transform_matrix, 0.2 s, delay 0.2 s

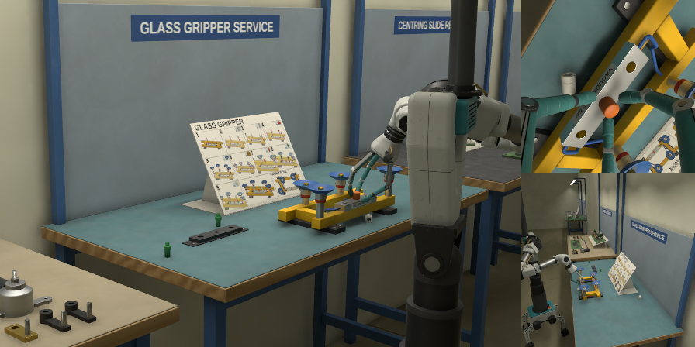R 339 -548 82, 48 -6 -88, 86 -16 48, 33, tips 0 -24 200, 19 11 199, -19 11 200. Base. Camera -273 1604 618, 39 -90 -21, -92 -40 2
matrix: 0.169 0.863 0.476 0.339 0.985 -0.162 -0.055 -0.548 0.030 0.479 -0.877 0.082; gripper: 0.033; thumb: 0.000 -0.024 0.200; index: 0.019 0.011 0.199; middle: -0.019 0.011 0.200
base: 0.000 0.000 0.000

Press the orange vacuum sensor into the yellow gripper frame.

matrix: 0.163 0.901 0.403 0.340 0.986 -0.159 -0.045 -0.548 0.024 0.404 -0.914 0.103; gripper: 0.023; thumb: 0.000 -0.018 0.199; index: 0.015 0.009 0.199; middle: -0.014 0.008 0.200
